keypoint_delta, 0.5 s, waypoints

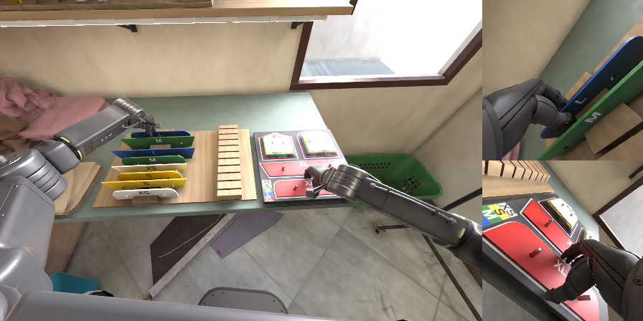R 237 551 335, 6 100 2, -9 -1 100, 62, tips 13 2 104, 18 77 105, 3 77 105, -11 75 102, -23 74 91. L -364 526 563, -18 98 -1, 6 0 -100, 0, tips 12 -32 104, 20 -44 105, 5 -44 105, -8 -34 54, -18 -33 49. Base. Head 4 51. Camera 582, 0 78 63, 100 0 0

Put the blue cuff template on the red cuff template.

R501482500500500491498500510t500495500i500504500m500504500r500507500l500508498 L502453501t503480491i498509496m499511494r500500497l501500496 B500500500 E501500
